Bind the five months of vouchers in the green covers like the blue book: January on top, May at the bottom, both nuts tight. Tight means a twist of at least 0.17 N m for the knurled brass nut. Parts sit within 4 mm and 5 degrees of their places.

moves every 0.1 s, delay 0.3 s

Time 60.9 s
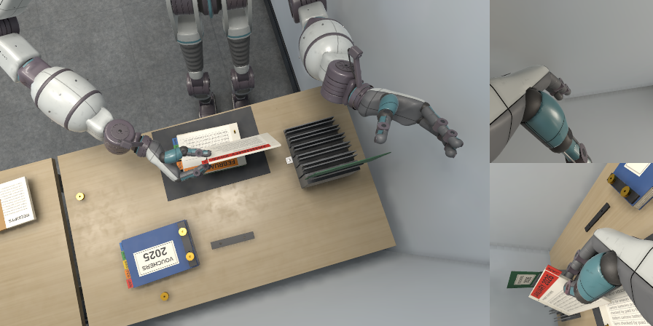C579 R472754299597500525521555419000t521547653i530568655m506568653e331714381 L584668292493444417400498510119t521514652i530370654m506370654e552759432

R480512502518500505500
R480512502519500505500
R481512503519500505500e493482491
R480512503518501505500
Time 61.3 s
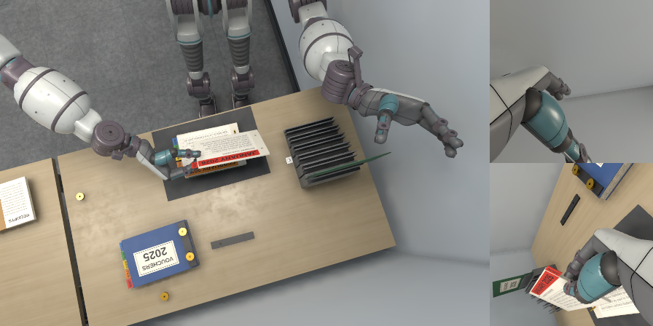C579 R463759300597500523515575436000t521547653i530568655m506569654e325703376 L584668292493444417400498510119t521514652i530370654m506370654e552759432

R480512502518501505500
R480512502519500505500
R481512502519500505500
R482512503518500504500
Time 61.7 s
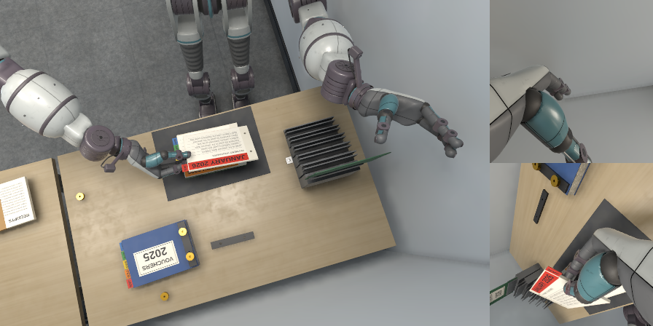C579 R454765301598500521508592461001t521547653i530567655m506569654e322694373 L585668292493444417400498510119t521514652i530370654m506370654e552759432

R483511502516500504500
R485510502514500503500
R488507501511500503500
R492505501508500502500
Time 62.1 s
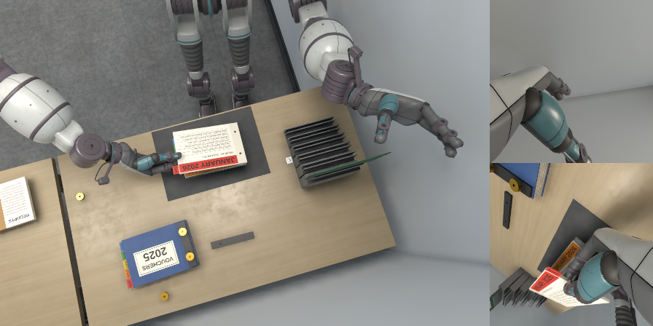C579 R447770302598501521503599483001t521547653i530567655m506569654e321692371 L584668292493444417400498510119t521514652i530370654m506370654e552759432

R495503501505500501500
hold
R500501501501500500500
R500500500
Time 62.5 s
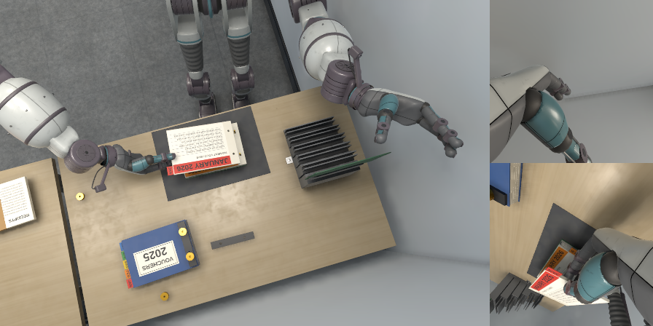C579 R442772303598502520499600498001t521547653i530567655m506569654e321692370 L584668292493444417400498510119t521514652i530370654m506370654e552759432

hold
R501500500
R505502501501499500500
R509505502502499500500
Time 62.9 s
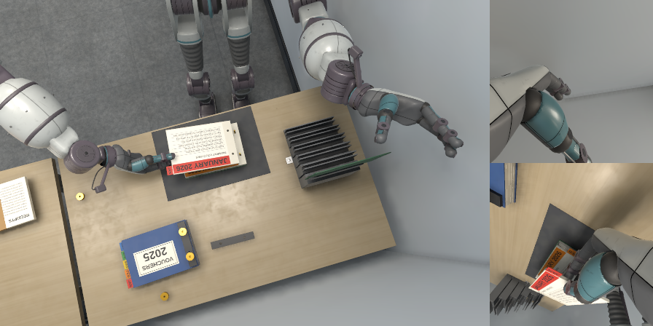C579 R442773303598502520498600499001t521547653i530567655m506569654e322692370 L584668292493444417400498510119t521514652i530370654m506370654e552759432

R512507502503499500500
R511507502503499500500
R509505501
R506504501501500501500
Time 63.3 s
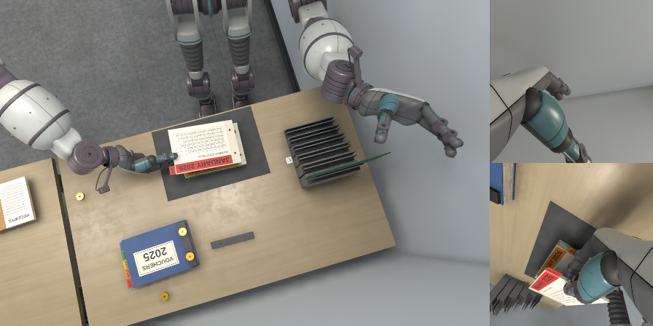C579 R444774303598502521498600501001t521547653i530567655m506569654e323693369 L584668292493444417400498510119t521514652i530370654m506370654e552759432

R503504500
R501504500501500500500
R500505500
R500505500
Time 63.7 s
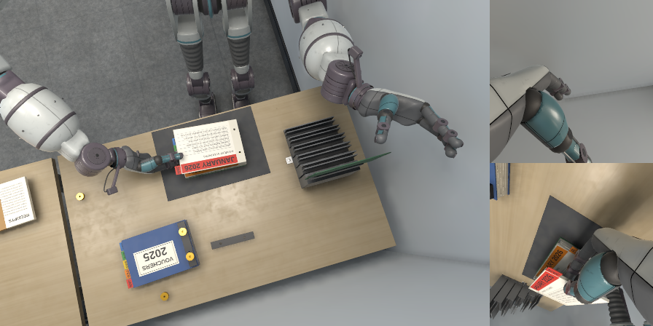C579 R448777304598502522497600504001t521547653i530567655m506569654e325696367 L584668292493444417400498510119t521514652i530370654m506370654e552759432

R501504500
R501504501500500500500
R500503500500500502500
R500502500499500502500
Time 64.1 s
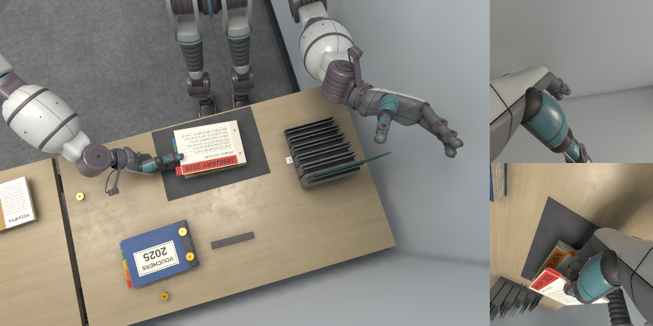C579 R448779304598502522497600504001t521547653i530567655m506569654e326697366 L584668292493444417400498510119t521514652i530370654m506370654e552759432

hold
R500501501500500500500
hold
hold
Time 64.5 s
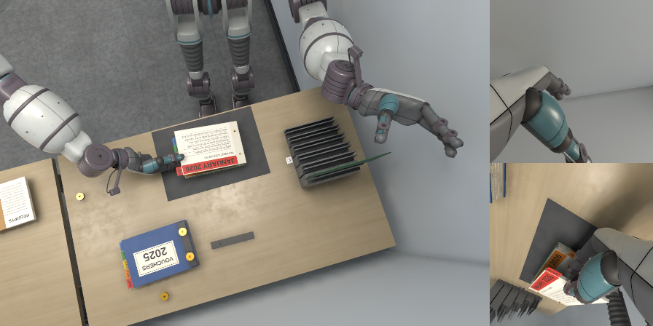C579 R448780304597505522495600503001t521547653i530567655m506569654e326697366 L585668292493444417400498510119t521514652i530370654m506370654e552759432

R501499500499500504500t503519493i499487495m500495498
R502499500498500508500t501507498i500496498m500498499e498489491
R502498500497500512500t500499500i500501500m500501500
R502499501497500516500
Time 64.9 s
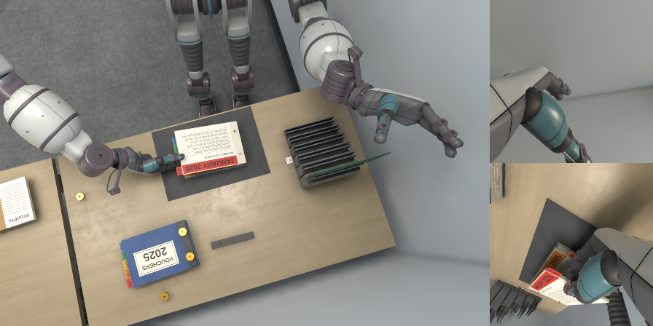C579 R448780304597507522492600503001t521547653i530567655m506569654e326696366 L584668292493444417400498510119t521514652i530370654m506370654e552759432

R503498501496500518500t500499500i500501500m500501500
R504499501495500519500i500501500m500501500
R504501501495500520500t500497500i500503500m500503500
R505501500495500519500t500495500i500506500m500505500
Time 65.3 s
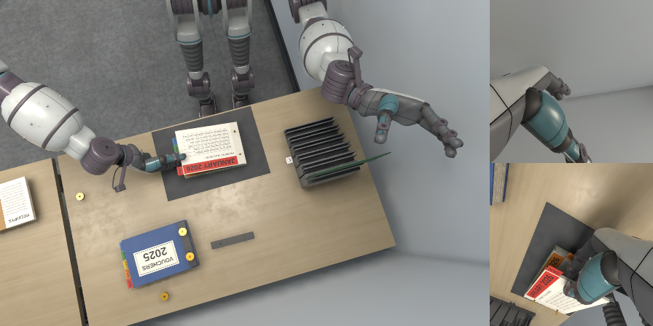C579 R449780304595525521475597499004t521545653i530569655m506570654e325692362 L584668292493444417400498510119t521514652i530370654m506370654e552759432

R504501500496500518500t501496500i500507500m500506500
R503500500496500515500t501498500i500505499
R497500499497500511500i500501500
R491499497499500506500t500502500i500498500m500501500
